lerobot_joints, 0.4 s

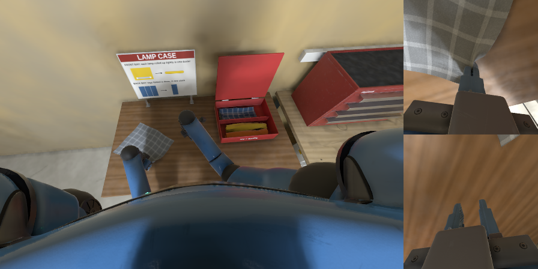R joints -34 14 97 -3 -107 -92, 458 25 106, 9 0 -100, 82 57 7, 30. L joints 18 -16 116 0 -101 -52, 323 294 30, -1 0 -100, -56 -83 1, 2. Torso joints 748. Base. Head -6 63. Camera 93 -6 834, 45 -5 -89, -10 -99 0
{"right_j1.pos": -33.9, "right_j2.pos": 13.9, "right_j3.pos": 97.3, "right_j4.pos": -3.0, "right_j5.pos": -107.1, "right_j6.pos": -92.0, "right_grip.pos": 32, "left_j1.pos": 17.8, "left_j2.pos": -15.6, "left_j3.pos": 116.0, "left_j4.pos": -0.1, "left_j5.pos": -101.0, "left_j6.pos": -51.8, "left_grip.pos": 2, "t1.pos": 747.8, "forward.pos": 0.0, "left.pos": 0.0, "turn_left.pos": 0.0, "pan.pos": -5.8, "tilt.pos": 62.9}

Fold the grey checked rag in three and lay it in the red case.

{"right_j1.pos": -33.9, "right_j2.pos": 13.9, "right_j3.pos": 97.3, "right_j4.pos": -3.0, "right_j5.pos": -107.1, "right_j6.pos": -92.0, "right_grip.pos": 32, "left_j1.pos": 20.4, "left_j2.pos": -18.9, "left_j3.pos": 117.7, "left_j4.pos": -0.1, "left_j5.pos": -99.2, "left_j6.pos": -59.8, "left_grip.pos": 2, "t1.pos": 747.8, "forward.pos": 0.0, "left.pos": 0.1, "turn_left.pos": 0.0, "pan.pos": -5.9, "tilt.pos": 62.9}
